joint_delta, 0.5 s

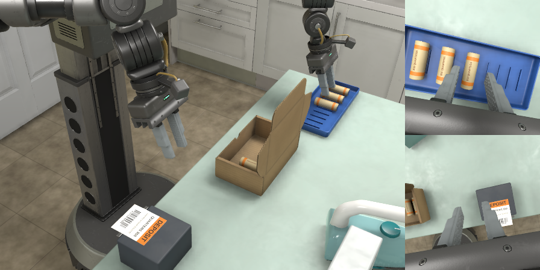R joints 125 49 -117 107 -71 6 -38, 568 -365 274, 34 2 -94, 7 -100 0, 30. L joints 97 38 -116 97 -58 -15 -29, 609 306 77, 34 2 -94, 7 -100 0, 40. Torso joints 782. Base. Camera 1031 -893 863, -47 62 -62, 80 60 0

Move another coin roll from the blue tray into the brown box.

R500500500501500500501500 L461491479476547478482500 B500500500
